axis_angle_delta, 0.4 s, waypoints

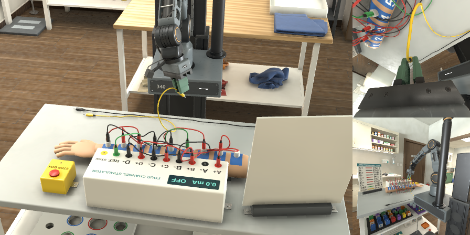R 448 59 227, 10 26 -96, -68 -69 -26, 10. Base. Camera 1871 183 1035, -83 -8 -54, -10 99 0

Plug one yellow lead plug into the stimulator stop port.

position: 9.8 -11.4 1.0; rotation: -0.68 -0.54 0.50 21.9; gripper: 0.0
base: 0.0 0.0 0.0
